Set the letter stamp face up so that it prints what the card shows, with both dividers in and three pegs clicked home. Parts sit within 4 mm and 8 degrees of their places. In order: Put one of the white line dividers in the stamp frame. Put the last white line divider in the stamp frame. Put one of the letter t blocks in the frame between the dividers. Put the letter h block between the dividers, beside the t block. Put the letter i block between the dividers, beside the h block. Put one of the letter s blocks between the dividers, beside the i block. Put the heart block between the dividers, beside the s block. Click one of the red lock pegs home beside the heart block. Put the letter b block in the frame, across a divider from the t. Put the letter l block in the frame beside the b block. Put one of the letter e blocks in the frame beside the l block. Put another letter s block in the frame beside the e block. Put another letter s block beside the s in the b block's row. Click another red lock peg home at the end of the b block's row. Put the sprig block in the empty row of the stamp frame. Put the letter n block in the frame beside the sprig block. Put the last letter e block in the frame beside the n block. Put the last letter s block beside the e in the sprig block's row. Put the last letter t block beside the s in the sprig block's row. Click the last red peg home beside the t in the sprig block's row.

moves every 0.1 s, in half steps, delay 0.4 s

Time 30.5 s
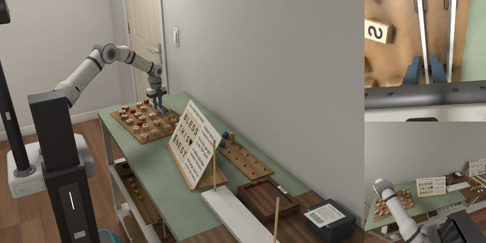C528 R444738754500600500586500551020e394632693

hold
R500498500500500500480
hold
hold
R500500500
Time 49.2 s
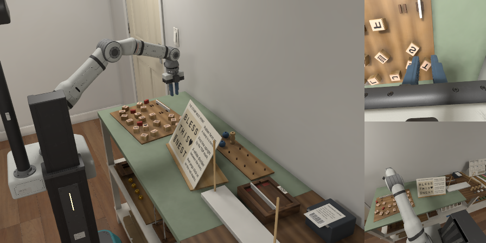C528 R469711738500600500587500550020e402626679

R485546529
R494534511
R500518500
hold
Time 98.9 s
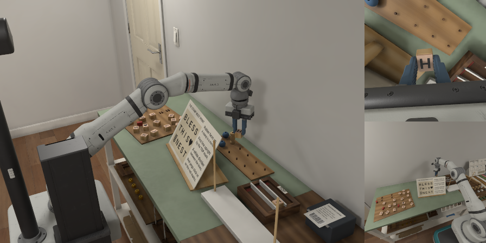C528 R543701606500600500587500451027e460634566

R535536390503532493500
R535536390503532495500
R535536390503530495500
R533536390505530495500
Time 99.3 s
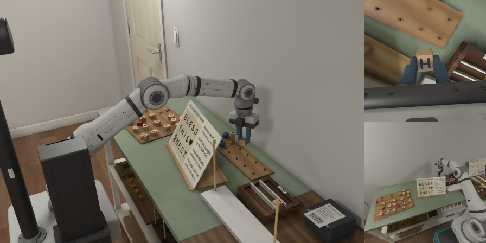C528 R548706592502600501580499440027e461630559

R533534390505530495500
R535530390505532495500
R534526394505530495500
R528524416503524495500
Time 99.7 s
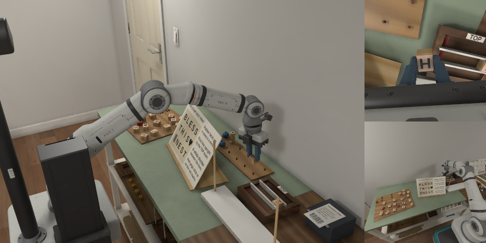C528 R555713570506600503565498424027e464630548

R518526440502516498500
R509530470500510500500
R504528489500504500500
R500518500
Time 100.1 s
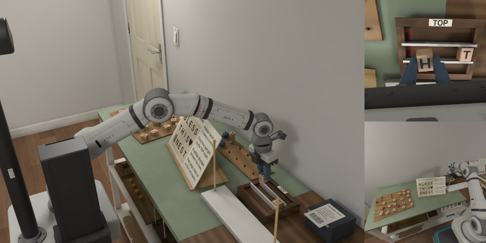C528 R562719548510599505547500412027e467633536

hold
hold
hold
hold
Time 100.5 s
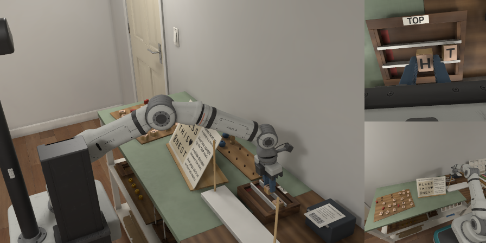C528 R564725540511599505540500408027e470637532

R500502500
R502506500
R502510502
R502512502
R498508500
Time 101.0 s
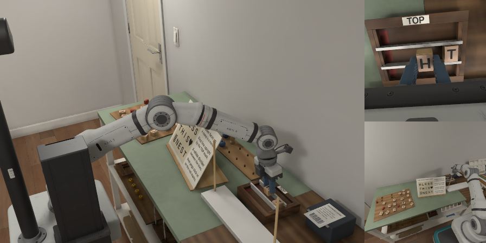C528 R564726540511599505540500408027e470637532

R496506499
R496506499
R498508500499500504500
R502510500497500507500
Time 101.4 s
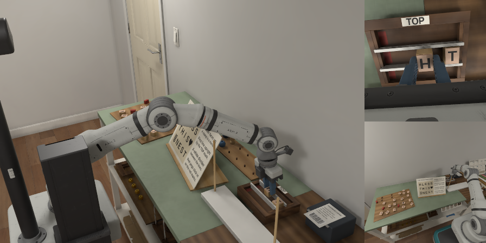C528 R565728540511599505540500408027e470638532

R502510502496500509500
R502510502496500511500
R502510502496500511500
R502512498496500509500
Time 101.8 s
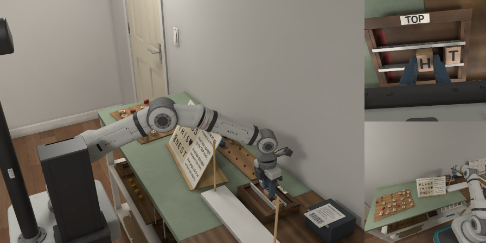C528 R564729540510599504540500408027e471639532

R503510495
R503508493498500502500
R503506491
R504506491500502502500
